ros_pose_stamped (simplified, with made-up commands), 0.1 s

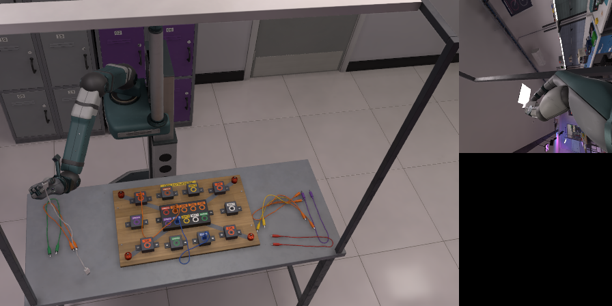R 355 667 557, -26 47 84, 87 49 0, 5, tips 16 33 125, 15 61 125, 6 44 65. Base. Camera 133 1637 1846, -22 -60 -77, -97 23 10
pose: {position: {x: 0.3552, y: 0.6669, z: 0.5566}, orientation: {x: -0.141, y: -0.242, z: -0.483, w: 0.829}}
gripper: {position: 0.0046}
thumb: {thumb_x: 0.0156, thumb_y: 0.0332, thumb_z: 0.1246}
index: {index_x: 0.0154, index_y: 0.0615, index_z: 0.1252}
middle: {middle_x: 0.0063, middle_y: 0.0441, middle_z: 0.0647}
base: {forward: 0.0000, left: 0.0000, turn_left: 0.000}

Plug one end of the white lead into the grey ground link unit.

pose: {position: {x: 0.3730, y: 0.6753, z: 0.5522}, orientation: {x: -0.147, y: -0.243, z: -0.492, w: 0.823}}
gripper: {position: 0.0000}
thumb: {thumb_x: 0.0162, thumb_y: 0.0394, thumb_z: 0.1231}
index: {index_x: 0.0162, index_y: 0.0547, index_z: 0.1234}
middle: {middle_x: 0.0063, middle_y: 0.0442, middle_z: 0.0650}
